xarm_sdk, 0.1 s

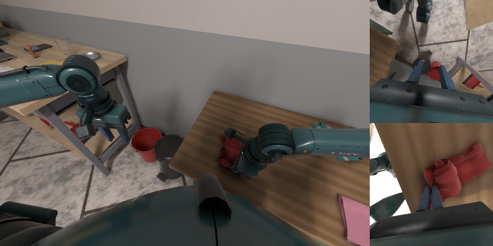R 347 -130 838, 15 14 -98, 93 -34 9, 6. L 332 253 949, 0 0 -100, -3 100 0, 40. Base. Camera 108 12 1294, 67 10 -73, 15 -99 0
right.set_servo_cartesian([347.5, -129.6, 837.6, 174.8, -10.6, 70.7])
right.set_gripper_position(48)
left.set_servo_cartesian([331.6, 253.3, 948.5, 179.9, 0.1, -178.5])
left.set_gripper_position(311)
base.move(0.0, 0.0, 0.0)

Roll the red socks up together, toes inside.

right.set_servo_cartesian([370.0, -129.4, 858.6, 186.9, -10.7, 72.0])
right.set_gripper_position(0)
left.set_servo_cartesian([331.9, 253.1, 948.3, 179.9, 0.0, -178.4])
base.move(0.1, 0.0, 0.0)
